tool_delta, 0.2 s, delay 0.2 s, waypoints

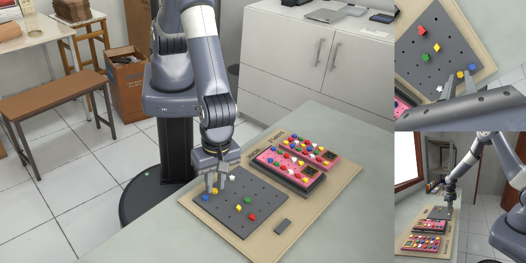R 42 610 602, 0 100 0, -92 0 -40, 22. Base. Camera 1470, 0 59 81, 100 1 0

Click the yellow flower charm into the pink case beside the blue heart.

R500499506500500500500 B500500500
